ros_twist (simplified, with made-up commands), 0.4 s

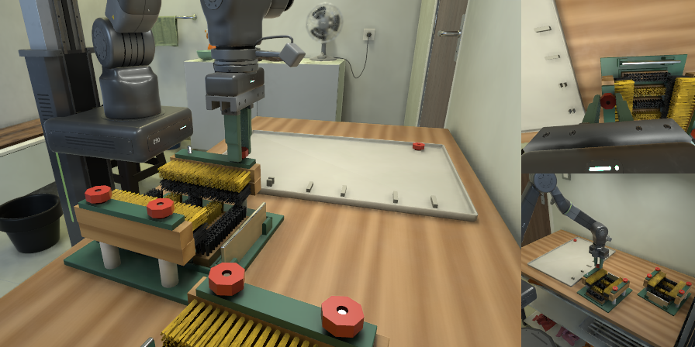R 489 -302 121, 1 0 -100, -4 -100 0, 27. Base. Camera 693 -799 301, -30 88 -38, 95 32 -1

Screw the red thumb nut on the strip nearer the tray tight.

twist: {linear: {x: 0.000, y: 0.000, z: 0.000}, angular: {x: 0.01, y: 0.01, z: -1.96}}
gripper: {position: 0.016}
cmd_vel: {linear: {x: 0.000, y: 0.000}, angular: {z: 0.000}}
